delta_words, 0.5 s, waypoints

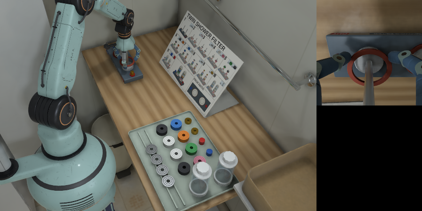R -147 1030 1204, 0 100 0, 8 0 100, 69, tips 0 -41 146, 37 21 147, -38 22 147. Base. Camera 1950, 1 75 66, 100 -1 0

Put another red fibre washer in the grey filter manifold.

R down 3 near 1 tipaway 0 close 1t500499500i501500500m499501500 B500500500
